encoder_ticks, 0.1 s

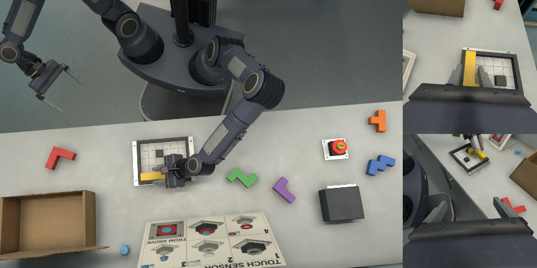R joints 28 4 2 107 30 72 60, 391 -251 168, 20 71 -67, 98 -18 9, 110. L joints 18 36 19 100 24 32 87, 541 104 46, 29 -66 -69, -91 -41 0, 37. Torso joints 405. Base. Camera 639 308 1309, -23 -8 -97, -33 95 0
2369,2098,2074,3264,2391,2867,2728,110,2258,2458,2268,3181,2322,2411,3043,37,405,0,0,2048

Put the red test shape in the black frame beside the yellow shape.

2369,2098,2073,3263,2391,2867,2728,110,2241,2427,2265,3174,2320,2447,3067,37,405,0,0,2048
